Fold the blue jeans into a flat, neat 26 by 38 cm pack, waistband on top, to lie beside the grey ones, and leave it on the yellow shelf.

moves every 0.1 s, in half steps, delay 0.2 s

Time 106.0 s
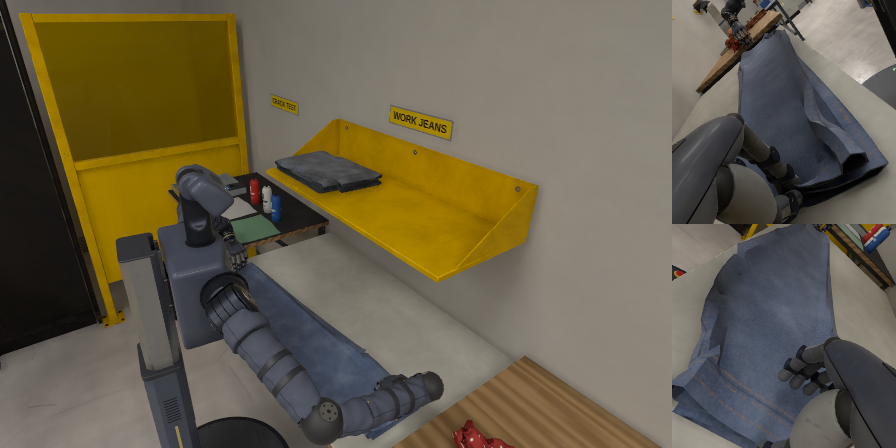C527 R542758467494600507444491583060t515509625i521584625m504584625r487585621l473587609e496697407 L391766660517596476446529579000t515467623i520453624m507454625r487453622l472451609e358680635

hold
L501500496500500500500e503484503
L505488491501500501500e493472502
L509474487
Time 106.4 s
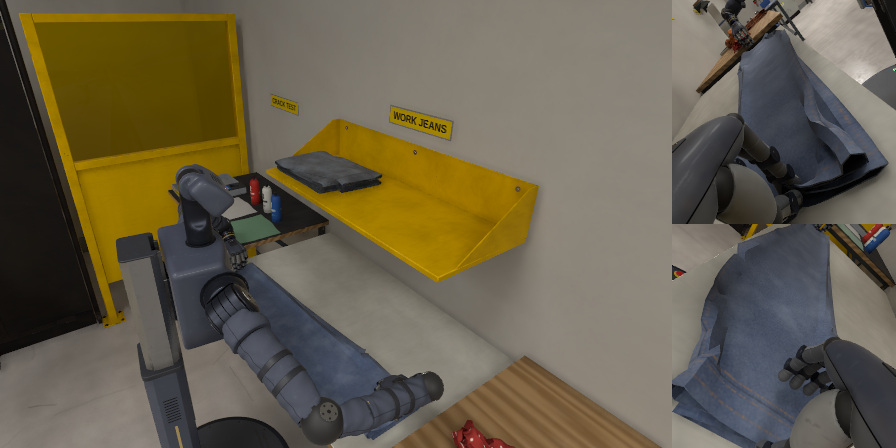C527 R542759467494600507444491583060t515509625i521584625m504584625r487585621l473587609e496697407 L391766660516596476446529579000t515467623i520453624m507454625r487453622l472451609e359679635

L509460481503500503500
L515446475506500503500
L520438470506500503500
L523436467504500504500
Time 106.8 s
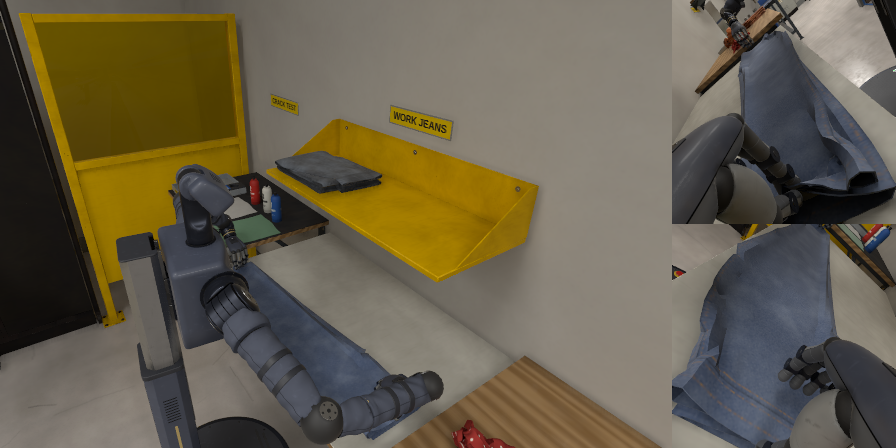C527 R542758467494600507444491583060t515509625i521584625m504584625r487585621l473587609e496697407 L393759657515596478446526580000t515467623i520453624m507454625r487453622l472451609e355671635

L523438467506500505500
L525440464507498504500
L528442461507498504500
L527444459507500504500e474462476
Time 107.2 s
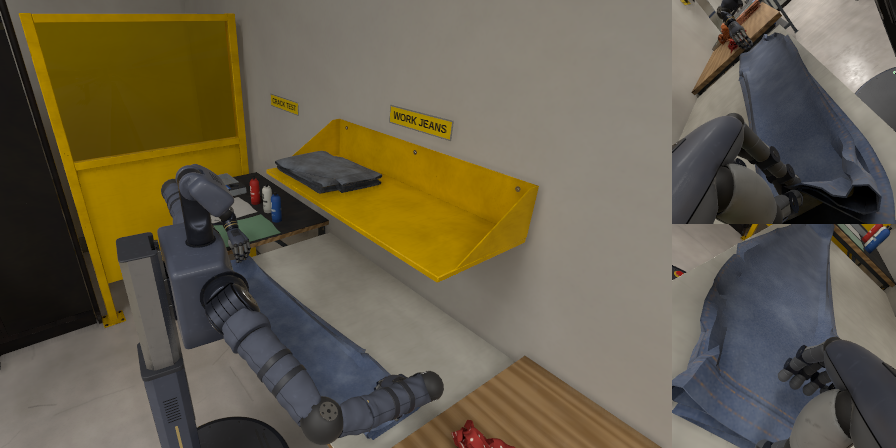C527 R542758467494600507444491583060t515509625i521584625m504584625r487585621l473587609e496697407 L398746650511598483445520581000t515468623i520453624m507454625r487453622l472451609e348658631

L530446459509500505500
L532448456509500505500
L532452453507500507500
L535458451507500507500
